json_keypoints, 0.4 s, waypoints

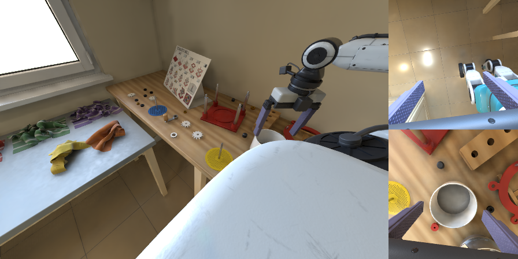R 156 -521 126, 0 0 -100, -71 -71 0, 128. L 257 271 308, 0 0 -100, 0 -100 0, 128. Base. Head -46 43. Camera 128 -59 464, 51 -52 -68, -72 -70 0
{"right": {"points": [155.6, -521.9, 245.7, 207.8, -469.0, 126.0, 103.7, -573.7, 125.3]}, "left": {"points": [256.9, 270.6, 428.1, 256.9, 196.5, 308.2, 256.9, 344.5, 308.1]}, "base": [0.0, 0.0, 0.000], "head": [-0.798, 0.750]}

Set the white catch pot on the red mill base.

{"right": {"points": [155.1, -522.0, 233.1, 207.4, -469.3, 113.4, 103.1, -573.9, 112.8]}, "left": {"points": [256.9, 270.5, 428.1, 256.9, 196.5, 308.1, 256.9, 344.5, 308.1]}, "base": [0.1, 0.1, 0.000], "head": [-0.797, 0.750]}
